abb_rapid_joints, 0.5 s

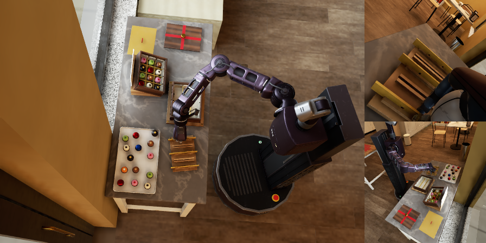R joints 83 47 -101 86 117 -48 -56, 512 -129 846, 0 0 -100, 16 99 0, 0, tips 13 31 105, 14 43 105, 5 37 57, -8 34 51, -18 33 47. Torso joints 623. Base. Camera 760 400 2683, -14 -32 -94, -98 20 8
MoveAbsJ [83.1,46.6,-101.3,86.5,117.2,-48.0,-55.6], vmax, fine, tool0;
g_MoveTo 0.0;
Set_thumb [12.9,31.3,104.6];
Set_index [14.0,42.8,105.3];
Set_middle [5.4,36.5,57.3];
Set_ring [-7.9,33.9,51.4];
Set_little [-18.2,33.2,46.8];
Set_torso [623.1];
Set_base [0.0,0.0,0.0];

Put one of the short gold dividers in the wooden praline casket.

MoveAbsJ [88.5,48.5,-101.6,89.2,118.7,-51.2,-53.1], vmax, fine, tool0;
Set_thumb [13.4,38.2,102.2];
Set_index [14.9,41.4,104.5];
Set_middle [5.4,36.5,57.2];
Set_ring [-8.0,33.9,51.2];
Set_little [-18.0,33.2,46.8];
Set_torso [625.5];
Set_base [0.1,0.1,0.0];
